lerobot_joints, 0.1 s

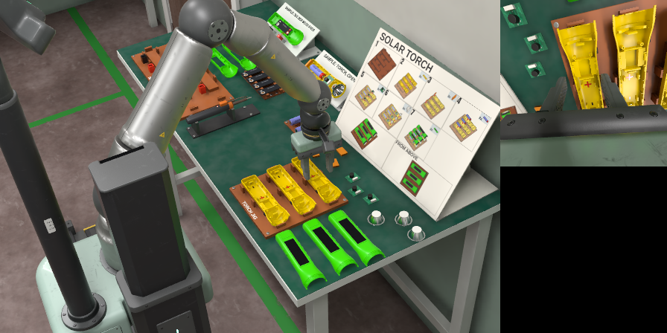R joints 81 34 -3 112 4 33 -81, 99 -478 59, 1 -2 -100, 9 100 -2, 50. Torso joints 492. Camera -1019 140 1206, 70 -28 -66, -44 -90 -9
{"j1.pos": 80.6, "j2.pos": 33.7, "j3.pos": -3.1, "j4.pos": 112.0, "j5.pos": 3.6, "j6.pos": 33.2, "j7.pos": -80.7, "grip.pos": 46, "t1.pos": 492.4}

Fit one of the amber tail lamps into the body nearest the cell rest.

{"j1.pos": 78.0, "j2.pos": 33.4, "j3.pos": -5.8, "j4.pos": 111.5, "j5.pos": 8.2, "j6.pos": 32.0, "j7.pos": -69.9, "grip.pos": 39, "t1.pos": 492.4}
